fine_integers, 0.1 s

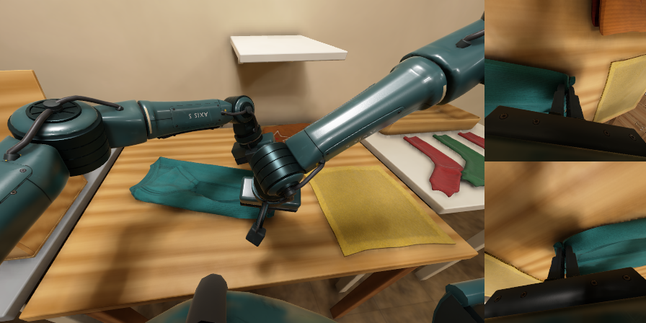R 374 -106 814, 35 -9 -93, 28 96 1, 5. L 485 -134 810, -15 -36 -92, -24 -89 39, 6. Base. Head -8 40. Camera 113 -12 1187, 76 -11 -64, -14 -99 0
37393,-10613,81427,3913,27437,-615,504,48502,-13368,81028,27185,-3800,-1433,603,0,0,0,-1386,7000

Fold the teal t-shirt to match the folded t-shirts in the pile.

37148,-11469,82263,3898,27434,-736,655,48223,-14140,81697,26050,-3654,-1508,662,0,13,0,-1375,7024
